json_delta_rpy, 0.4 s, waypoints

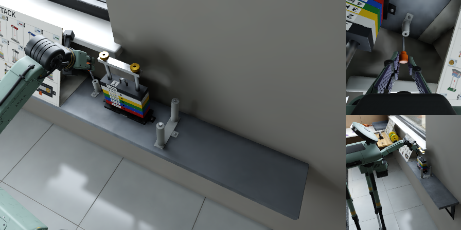R 794 291 166, 64 9 -76, -21 98 -6, 20. Base. Camera 262 -176 806, 54 15 -83, 30 -95 2

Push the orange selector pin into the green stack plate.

{"arm": {"position": {"x": -66.7, "y": -21.3, "z": 20.0}, "rotation": {"roll": -21.9, "pitch": 2.1, "yaw": 20.4}, "grip": 0.09}, "base": {"forward": 0.0, "left": 0.2, "turn_left": 0.0}}
